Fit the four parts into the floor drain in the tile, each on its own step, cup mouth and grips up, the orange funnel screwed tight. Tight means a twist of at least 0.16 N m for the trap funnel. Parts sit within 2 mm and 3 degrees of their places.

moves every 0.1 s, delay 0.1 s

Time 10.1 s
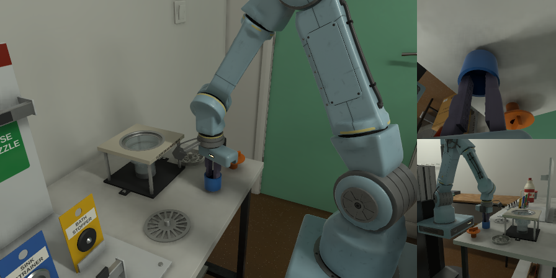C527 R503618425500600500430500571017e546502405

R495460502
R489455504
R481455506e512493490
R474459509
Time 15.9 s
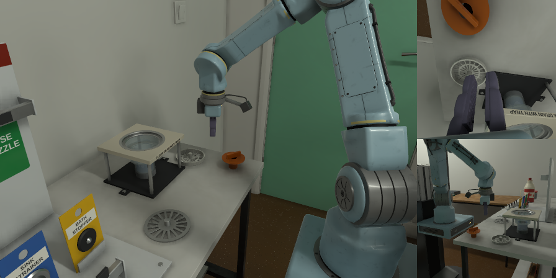C527 R507601449500600500503500400012e570505423

R530517504500471500500e523506510
R524518503500481500500
R515517502500491500500
R506511501500497500500
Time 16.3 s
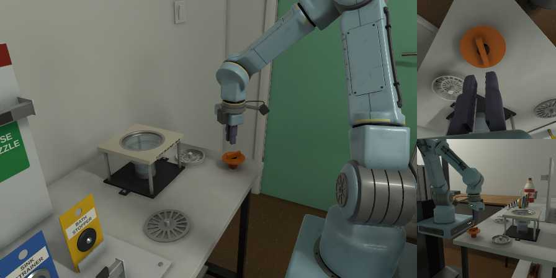C527 R520608451500600500546500411012e580507426

R502504500
hold
R500500500
R500502500500500500503
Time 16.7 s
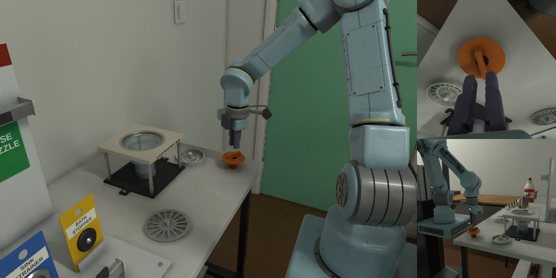C527 R522611451500600500548500412012e580508428

R499511500
R499520500
R499521500
R500516500500501500500
